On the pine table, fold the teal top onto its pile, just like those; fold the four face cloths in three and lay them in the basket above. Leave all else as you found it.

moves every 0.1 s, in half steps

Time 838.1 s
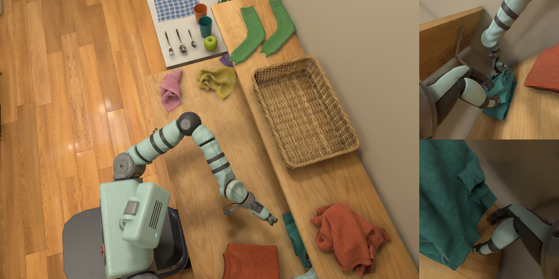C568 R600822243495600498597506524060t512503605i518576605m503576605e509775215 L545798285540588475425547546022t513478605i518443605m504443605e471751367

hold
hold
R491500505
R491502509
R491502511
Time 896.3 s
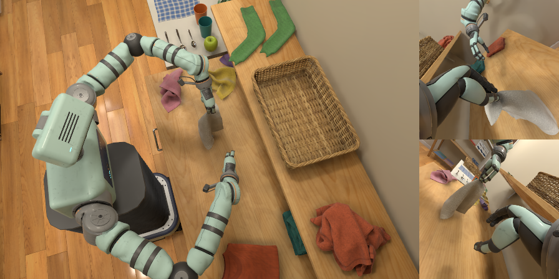C568 R509779337505596529516471594050t513508604i518570605m504571605e470739238 L489772391504600493456508589000t514473605i518460605m504461605e416738451

R497506505498496499500 L457528489
R496508505498496499500 L459528488
R495508506498496499500 L461528489e482508511
R495508506497496501500 L463530490500502500500e482508511
R497508507497496501500 L465530490
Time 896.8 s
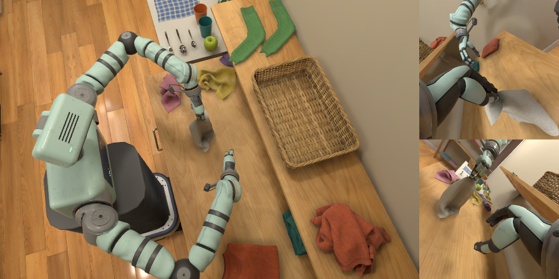C568 R508782338504596527513472595050t513508604i518570605m504571605e471741240 L479780388504600492456508589000t514473605i518460605m504461605e409741455

R497506507 L466530489
R494506508500496500500 L467530491
R494508508498496499500 L467532491
R497508507498496499500 L469532490
R496508509 L471530491
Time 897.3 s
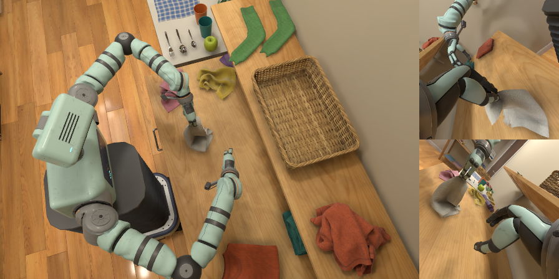C568 R508785341503597526509474596050t513508604i518570605m504571605e473743242 L470790385504600492456508590000t514473605i518460605m504461605e404745457

R496508509497498501500 L471530491
R496508509497496501500 L469528490
R494508508498496499500 L468528492
R493510510498496499500 L471526491
R493510510498496499500 L473524492
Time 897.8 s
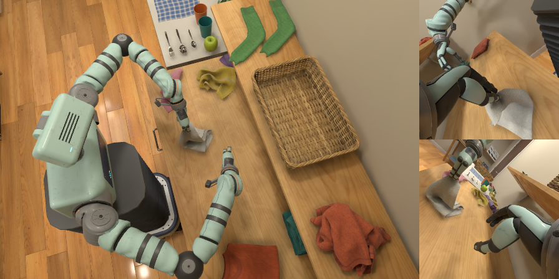C568 R507788344501597524506476597050t513508604i518570605m504571605e474745245 L462799383504600492456508589000t514473605i518460605m504461605e400749458

R495512511498496499500 L473524492
R495512511498494499500 L473524492
R495512511497494501500 L473522492
R494512513497496501500 L475520493
R494512513498496499500 L477520494
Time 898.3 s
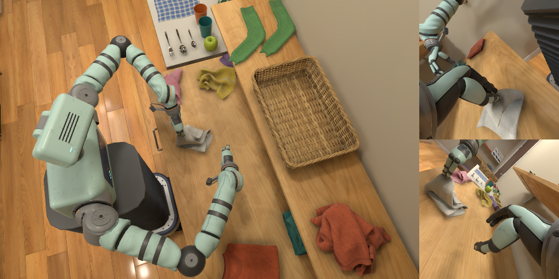C568 R506793347500598522502478598050t513508604i518570605m504571605e475748250 L455806381504600492456508590000t514473605i518460605m504461605e397752459

R495512511498494499500 L477520494
R493510510 L477518492
R495504506500498500500 L487508494
hold
L498498499
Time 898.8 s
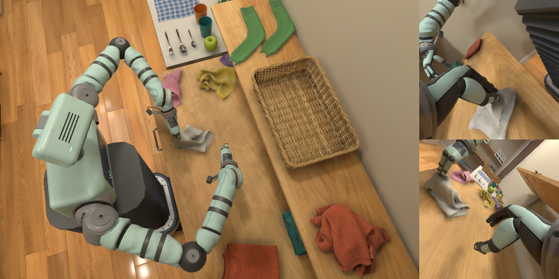C568 R505795349499598521498479598050t513508604i518570605m504571605e476750252 L451810380504600492456508590000t514473605i518460605m504461605e395754459

hold
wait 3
R494504513506494501500t500505500i500496500m500496500
R488512530513488500500t500506500i500495500m500491500
R486518540517484501500t500506500i500495500m500495500e499542530
R483522543519482502500t500505500i500495500m500495500
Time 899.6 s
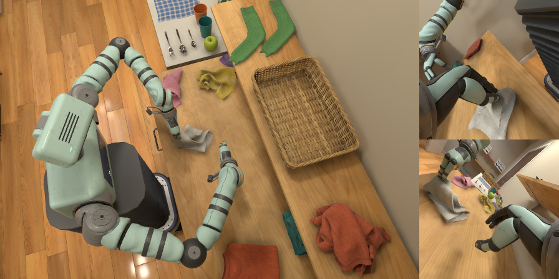C568 R503798355497596529491471595039t513513604i518566605m504564605e476756256 L451810380503600492456508590000t514473605i518460605m504461605e395754459

R480524548519482502500t500504500i500495500m500496500
R478528552521480503500t500504500m500497500
R477530555522480504500t500505500i500497500
R476534557524480505500t500501500i500499500
R476536557522480506500t500505499i500496499m500498499
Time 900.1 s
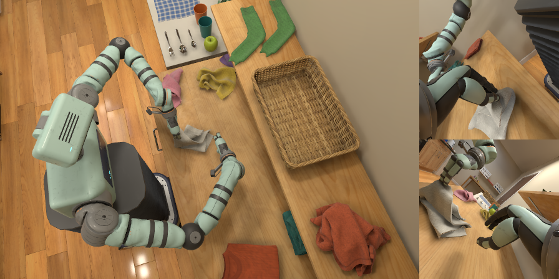C568 R498806369487589544476454586030t513518604i517561605m504561605e472773271 L451810380503600492456508590000t514473605i518460605m504461605e395754459

R476536557521482507500t500499500i501500500m500499500
R477534555521484507500i500501500e465540594
R475536550519484507500m500501501e462530601
R475536546515486505500e468506602
R480530539513488506500e475480603
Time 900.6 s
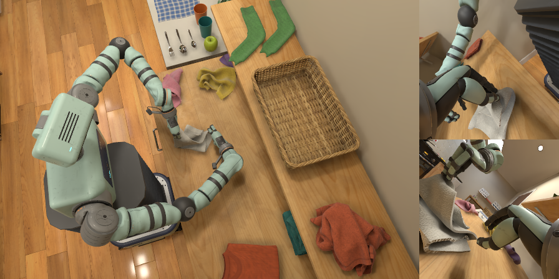C568 R492816385472577557466437570030t513518604i518561605m504560605e464781297 L451810380503600492456508590000t514473605i518460605m504461605e395754459

R486516520507494503500e483478569
Re494490523
R498496495
hold
hold
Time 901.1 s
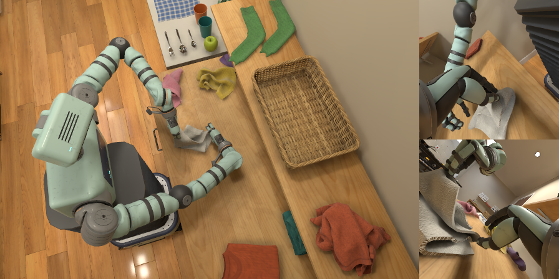C568 R489819389469574560465433565030t513518604i517561605m504561606e462779305 L451810380504600492456508590000t514473605i518460605m504461605e395754459

hold
hold
R498494495
hold
hold
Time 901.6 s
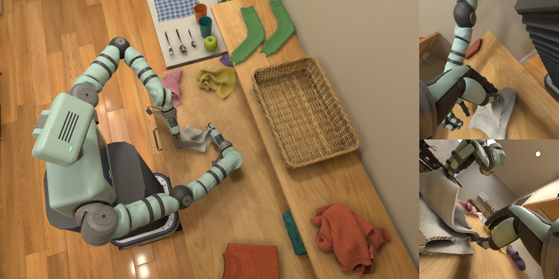C568 R490819389469574559465433565030t513518604i517561605m504561606e462779304 L451810380503600492456508590000t514473605i518460605m504461605e395754459

hold
hold
hold
R495504497500504500500t500502500i500498500m500498499
R492510498500508500500t500507499i500497500m500497499
R490514502500510500500t500502500i500499500m500498500
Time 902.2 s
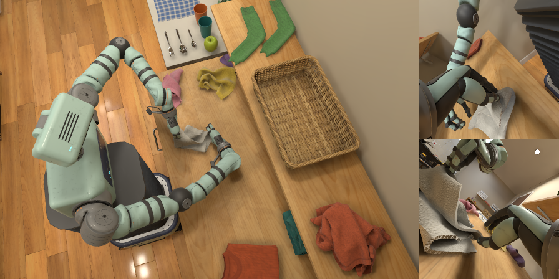C568 R489821389470574560467433567026t513520604i517559605m504559605e461781302 L451810380503600492456508590000t514473605i518460605m504461605e395754459

R490514507500512500500t500506499i500497500m500498500
R490512508500512500500t500498500i500500501m500500501
R489510510502510501500
R491508511502508501500t500497501i500501500m500501500
R491506511
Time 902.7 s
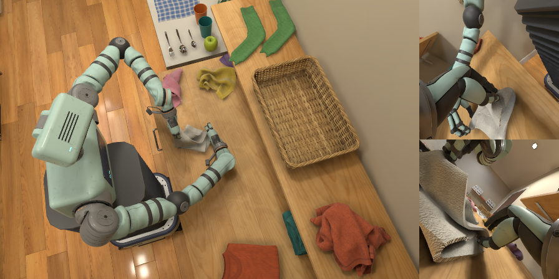C568 R487825393476574563474433569025t513521604i517558606m504558606e458786301 L451810380503600492456508590000t514473605i518460605m504461605e395754459

R493500506501502498500
hold
hold
hold
Rt500504500i500497500m500497500
Rt500505500i500495500m500495500
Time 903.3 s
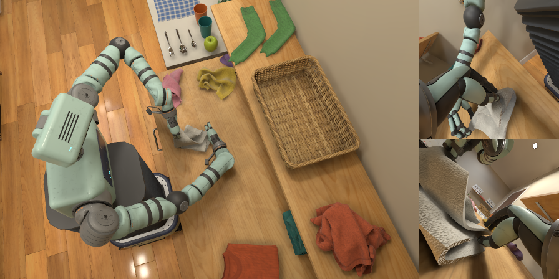C568 R487826394477574563474433569022t513522605i517557605m504557605e458787301 L451810380503600492456508590000t514473605i518460605m504461605e395754459

Rt500505500m500495500
Rt500505500i500495500m500495500
Rt500504500i500495500m500495500
Rt500505500i500495500m500495500
Rt500505500i500495500m500495500
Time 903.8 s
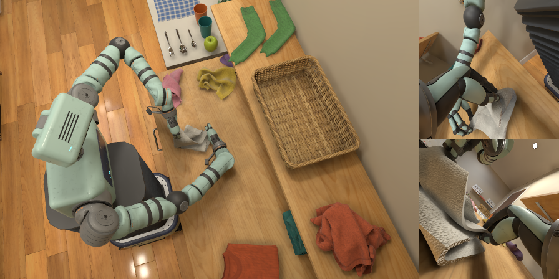C568 R487826394477574563474433569007t513529605i517550605m504549605e458787301 L451810380504600492456508590000t514473605i518460605m504461605e395754459

Rt500505500i500495500m500495500
Rt499505500i500495500m500495500
Rt499505500i500494500m500495500
Rt500507500i500493499m500494500
Rt500505499i500492498m500493499
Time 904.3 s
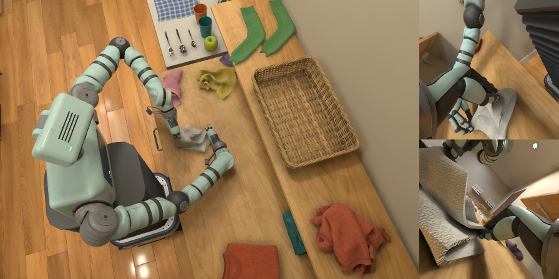C568 R487826394477574563474433569002t513531606i518546607m504545607e458787301 L451810380504600492456508590000t514473605i518460605m504461605e395754459

Rt500507498i500495498m500497498
Rt501520494i499488495m500492496
Rt502530489i498483492m501489494
Rt503535486i497480491m501487494
hold
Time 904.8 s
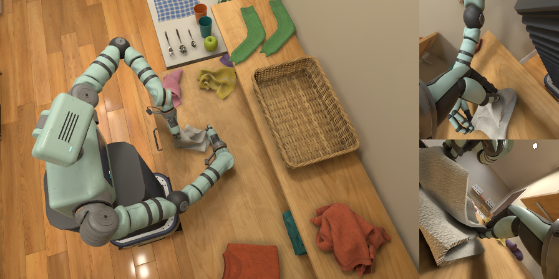C568 R487826394477574563474433569000t513532606i518544606m506545607e458787301 L451810380503600492456508590000t514473605i518460605m504461605e395754459

hold
hold
Rm499486492
hold
hold
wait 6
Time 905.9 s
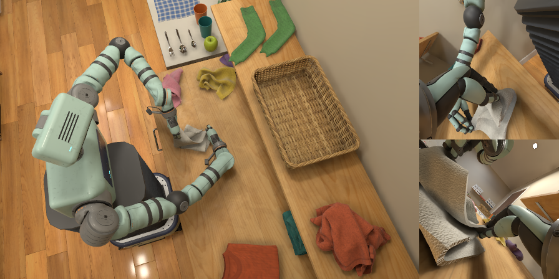C568 R487826394477574563474433569000t514532606i518544606m507545608e458787301 L451810380503600492456508590000t514473605i518460605m504461605e395754459

R502486490498502499500
R506474483495506497500
R508466477494506499500
R509464476494506499500
R507466479495506497500
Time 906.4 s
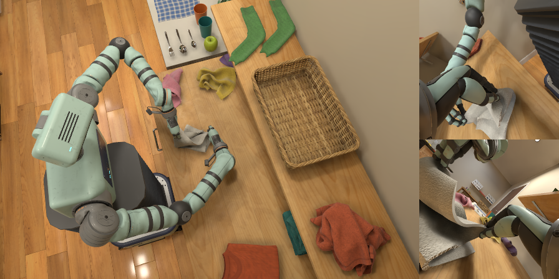C568 R489820390481577561477436574000t514532606i518544606m507544608e460788291 L451810380504600492456508590000t514473605i518460605m504461605e395754459

R504472482496506498500
R503482488
hold
hold
hold
hold
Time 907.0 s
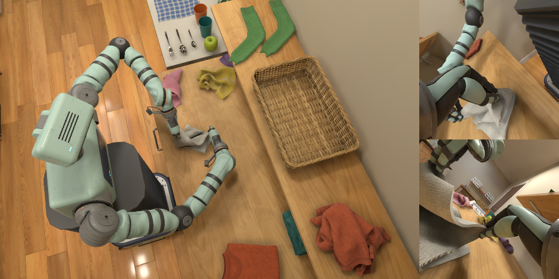C568 R490816388483578560478438575000t514532606i518544606m507544608e462787287 L451810380503600492456508590000t514473605i518460605m504461605e395754459

R502486486496506498500 L502490505498498499500
R508474473492514498500 L505482513498496499500
R510468469492516498500e522480448 L506478516500494500500
R512466468492518498500e523474449 L508478517500494500500
R513466466490518498500 L511478518500492500500
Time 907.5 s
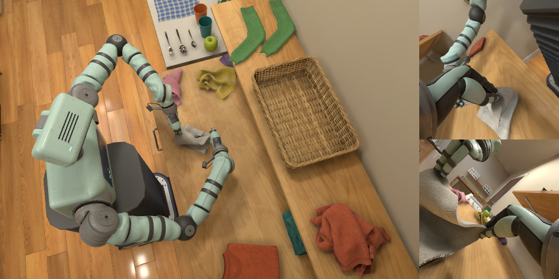C568 R493811382491582556487443581000t514532606i518544606m507544608e466784276 L453807384504600492453509588000t513473605i518460605m504461605e393751461

R513464466490518498500 L513476519500492500500
R514462469491520500500 L516474518498492499500
R514462469491522500500 L517472515499490497500
R515460467489522499500 L521470512501490498500
R517458468488522501500 L524470509500490500500
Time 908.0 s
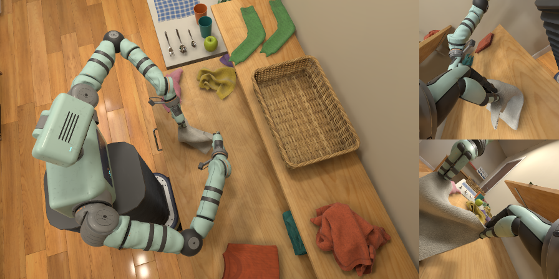C568 R498802373502588548503452587000t513532606i518544606m507544607e472770263 L458800389506599491445510583000t513473605i518460605m504461605e392746462

R519456469490524502500 L528468506498488499500
R520456472491526500500 L531466505498486499500
R521454474489526499500 L535464505499486497500
R521452474489526499500 L538464504499484497500
R522452475490528498500 L540464503499484497500
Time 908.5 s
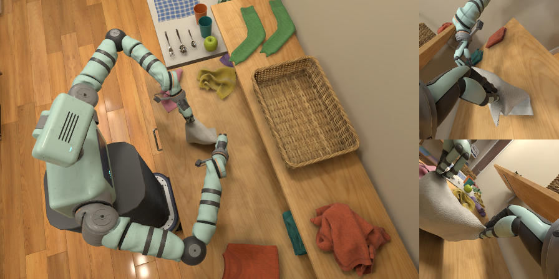C568 R504790365513592538524460588000t513531606i518543606m507544607e476757256 L468791391507599491435512575000t513473605i518460605m504461605e396743461

R522454475490528498500 L543464502499484497500
R522456477490528498500 L543464502498482499500
R522458477490528498500 L543466502499482497500
R517460477489528499500m498488493 L541468501499484497500
R514462478491528500500 L539470502499484497500
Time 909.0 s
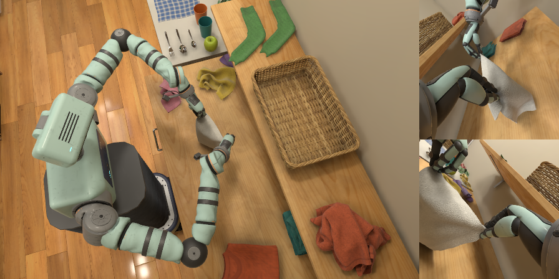C568 R511780359522594526545467583000t513531606i518543606m506544607e477751256 L479783392510599491425513565000t513473605i518460605m504461605e403740458

R514464478491528500500 L538474500499484497500
R512468479491528500500 L538476500499486497500
R511470481491526500500 L538476500501486498500
R511472481493524501500 L536476499501486498500
R511474481492524503500t505534486 L532478497499486497500
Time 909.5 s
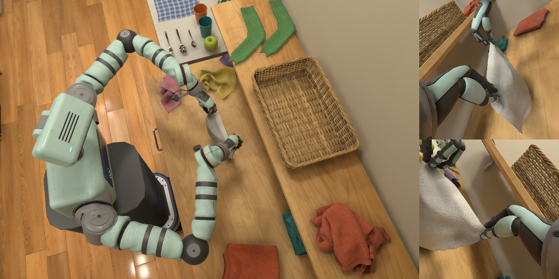C568 R515771352526596510567474570000t511531606i518543606m501542606e478743258 L491777392512599492416515553000t513473605i518460605m504461606e410738454

R510474483492524503500 L532480497499486497500
R507476485493522501500 L530480496499488497500
R507478485493522501500 L530482496501488498500
R507480485495522502500 L528484495501488498500
R506482487495520502500 L528486497499490497500
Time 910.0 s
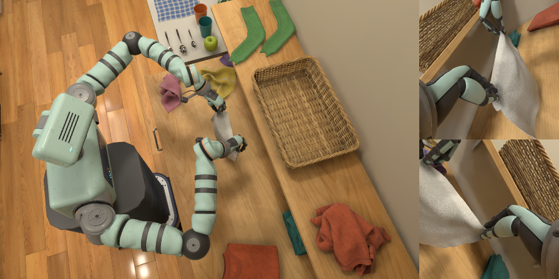C568 R518766348525597499581480555000t511531606i518542606m501542606e479737261 L501772391514599493411516542000t512473605i518460605m504460606e416737450

R503484488495518502500 L524486496499490497500
R501486489496516500500 L520488496501490498500
L512492497
R499494497
hold
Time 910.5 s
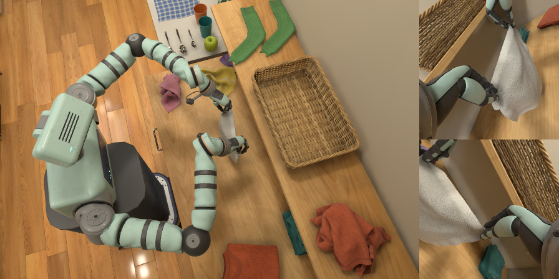C568 R519763346524597493587482547000t511531606i518542606m501542606e479734263 L506770391516599494409517537000t512473605i518460605m504460606e419736448

R498496499500502500500
hold
R496498498500500500500
hold
hold
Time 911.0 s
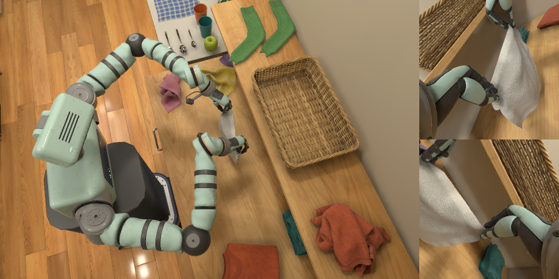C568 R519763346524597493587482546000t511531606i518542606m501542606e479734264 L506771391516599494409517537000t512473605i518460605m504460606e419736448

hold
hold
hold
hold
hold
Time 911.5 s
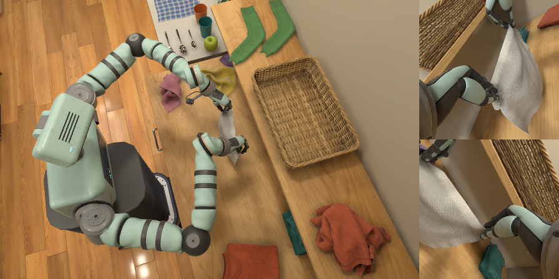C568 R519763346524597493587482546000t511531606i518542606m501542606e479734264 L506771391516599494409517537000t512473605i518460605m504460606e419736448

hold
hold
hold
hold
hold
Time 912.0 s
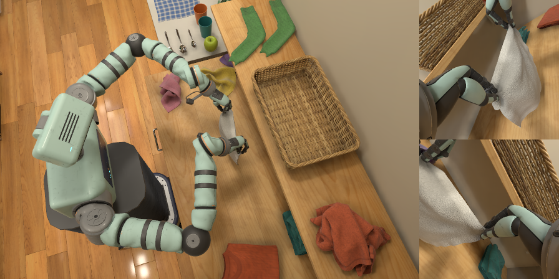C568 R519763346524597493587482546000t511531606i518542606m501542606e479734264 L506771391516599494409517537000t512473605i518460605m504460606e419736448

hold
hold
hold
hold
hold
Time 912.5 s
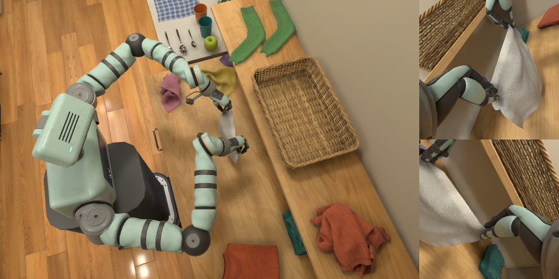C568 R519763346524597493587482546000t511531606i518542606m501542606e479734264 L506771391516599494409517537000t512473605i518460605m504460606e419736448

hold
hold
hold
hold
hold
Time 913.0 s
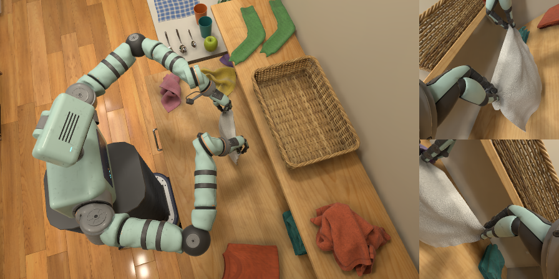C568 R519763346524597493587482546000t511531606i518542606m501542606e479734264 L506771391516599494409517537000t512473605i518460605m504460606e419736448

hold
hold
hold
hold
hold
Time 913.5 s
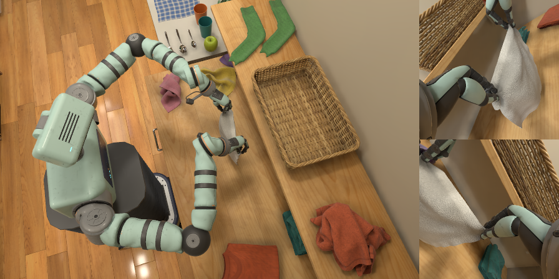C568 R519763346524597493587482546000t511531606i518542606m501542606e479734264 L506771391516599494409517537000t512473605i518460605m504460606e419736448

hold
hold
hold
R501490498498504499500 L500500500500498500500
R504484495496510498500 L501502503
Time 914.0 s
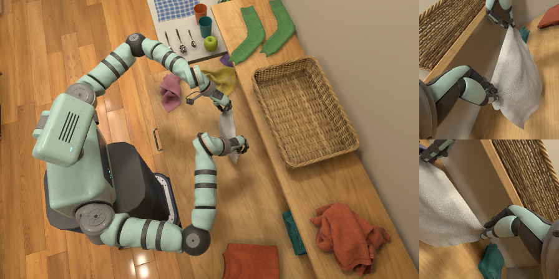C568 R519763345524597492587482545000t511531606i518542606m501542606e479733264 L506771391516599494408517536000t512473605i518460605m504460606e419736448

R506482496495512497500 L502506505500496500500
R506482496493514497500 L504506506
R507478494493514497500 L505506504500496500500
R507478494493514497500 L505506504500496500500
R507480494493514497500 L503506503501496498500
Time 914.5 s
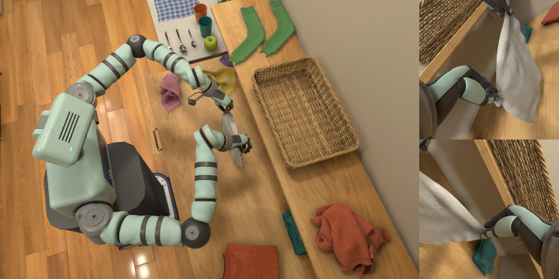C568 R522758344525595483592482535000t511531606i518542606m501542606e480728269 L507773393515599494407517533000t512473605i518460605m504460606e420738447

R504484495495510497500 L503504503
R502488496496506498500 L501500503500498500500
hold
hold
hold
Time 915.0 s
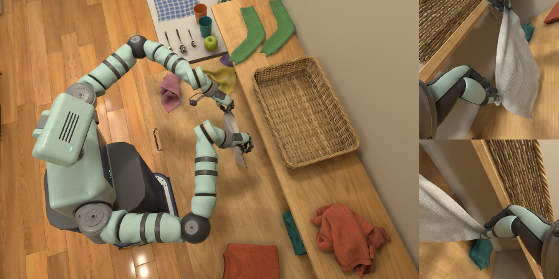C568 R523757344524595479594483530000t511531606i518543606m501542606e480726272 L508774393516599494407517532000t512473605i518460605m504460606e420738447

hold
L497500503
hold
hold
hold
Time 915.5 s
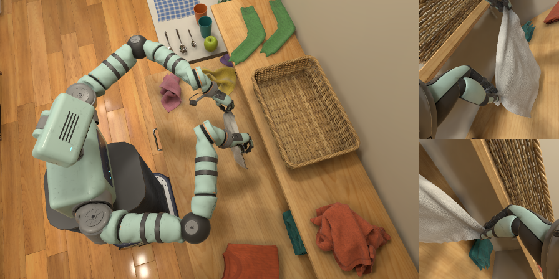C568 R523757344524595479594483530000t511531606i518543606m501542606e480726272 L508774393516598494407517532000t512473605i518460605m504460606e420738447

hold
hold
hold
hold
hold
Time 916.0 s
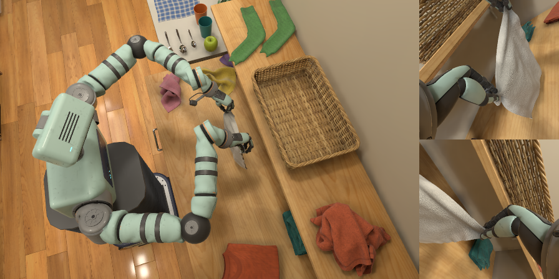C568 R523757344524595479594483530000t511531606i518543606m501542606e480726272 L508774393516598494407517532000t512473605i518460605m504460606e420738447

hold
hold
hold
hold
hold
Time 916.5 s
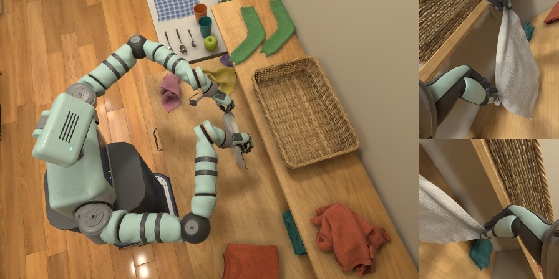C568 R523757344524595479594483530000t511531606i518543606m501542606e480726272 L508774393516598494407517532000t512473605i518460605m504460606e420738447

hold
hold
hold
hold
hold
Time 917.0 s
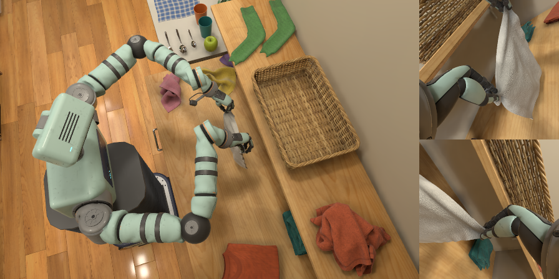C568 R523757344524595479594483530000t511531606i518543606m501542606e480726272 L508774393516598494407517532000t512473605i518460605m504460606e420738447

R503508497 L503508503
R509520500501500498500 L508518506
R509526500502500496500 L508524506
R507526499 L505526503e504510495
R503526499502498496500 L501524503
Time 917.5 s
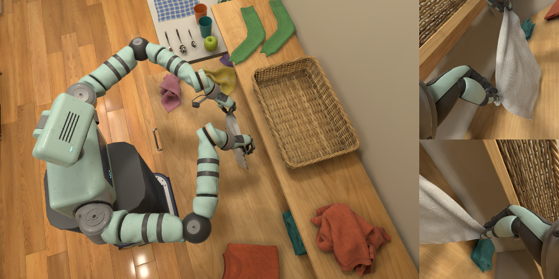C568 R525763345526594480593481530000t511531606i518543606m501542606e480730272 L510780393516599494407517532000t512473605i518460605m504460606e421741446

R495526496503500495500 L495524502
R488524492501500494500 L487524499
R482524492501500494500 L482524496
R474524490503500495500 L474522495
R466522487503500495500 L466524493
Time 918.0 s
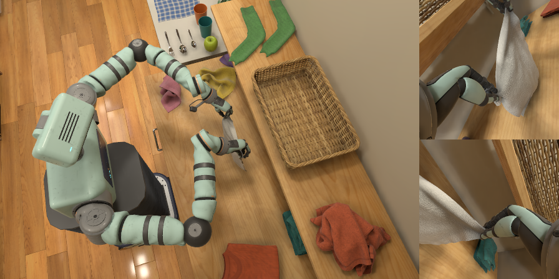C568 R521770343531593482592475530000t511531606i518543606m501542606e480735270 L506787392516598494407517532000t512473605i518460605m504460606e419744448

R463524485503500495500 L462524491
R462524487503500495500 L463526490
R464526488503500495500 L463528490
R465528486503498495500e499512488 L462530491
R463528485503498495500 L462530491
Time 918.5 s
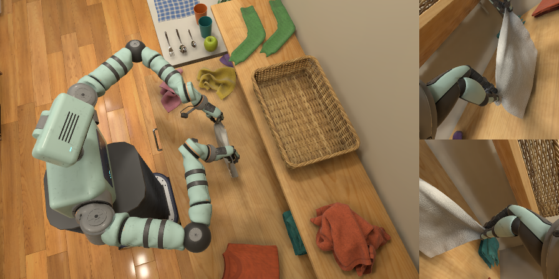C568 R511778341537592484590469530000t511531606i518543606m501542606e480738266 L497795390516598494407517532000t512473605i518460605m504460606e415749450

R460530486503500497500 L460530491
R460530486503500497500 L458530490
R458530485503498497500 L458532490
R458532485503498497500 L458532490
R460532486503500499500 L458532490
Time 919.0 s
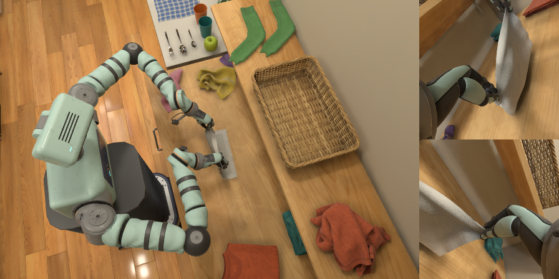C568 R501787338539591488589465529000t511531606i518543606m501542606e479744264 L486804387516598494407517532000t512473605i518460605m504460606e410755452

R458534485502500501500 L458532490
R458532485501500503500 L458534490
R458532485501498503500 L458534490501500503500
R458534485501498503500e495524496 L459534488503500503500
R460534486502500505500e496522498 L461532489503500503500
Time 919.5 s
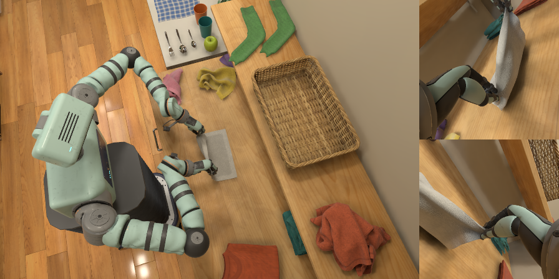C568 R491796335538592489589466529000t511531606i518543606m501542606e478752263 L477812384515599495407516532000t512473605i518460605m504460606e405762453

R460534486502500505500 L462530491
R460532486501498507500 L462528491503500503500
R460530486500498509500 L463526490502500505500
R459528488499500511500 L463524490502500505500
R459528488498500514500 L465524490502500505500e492510498
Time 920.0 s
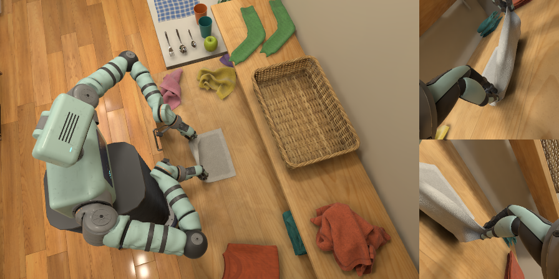C568 R480806332530595490592474530000t511531606i518543606m501542606e476759262 L466821381511599496406512532000t512473605i518460605m504460606e401768453

R466526489496498518500 L470520493502500505500
R476522491497498521500 L477516494502500505500
R487518494497500521500 L486510496502500505500
R501514498497500521500 L495504497502500505500
R516510503496500522500 L498502499502500505500
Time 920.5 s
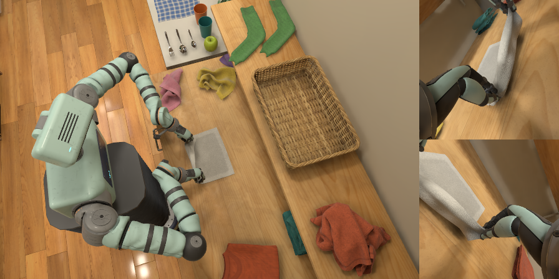C568 R477812331513598487595492531000t511531606i518542606m501542606e476760260 L463824380507600497406507532000t512473605i518460605m504461606e400769452

R524508505495500524500 L498502499504500506500
R528506506498500523500
R528506506499500522500 L500498500501500503500
R523508506499498517500 L500498500501500503500
R522512506498498514500m503490495 L500498500503500503500
